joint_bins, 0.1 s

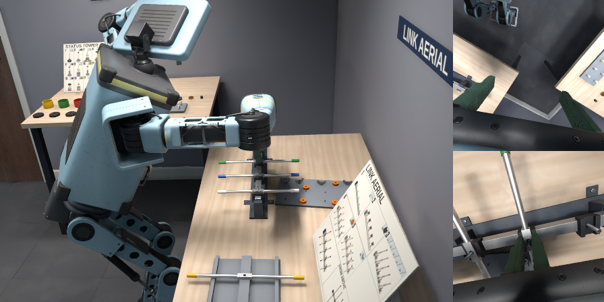R joints 123 30 -100 106 90 -82 95, 479 -109 853, 0 0 -100, 34 94 0, 13. L joints 44 117 25 126 135 -102 44, 289 356 1136, 0 0 -100, 0 100 0, 110. Torso joints 365. Base. Camera 37 -1468 1628, 21 86 -46, 96 -27 -7

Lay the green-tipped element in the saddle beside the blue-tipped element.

128 128 128 128 128 128 128 64 128 128 128 128 128 128 128 255 128 128 128 128
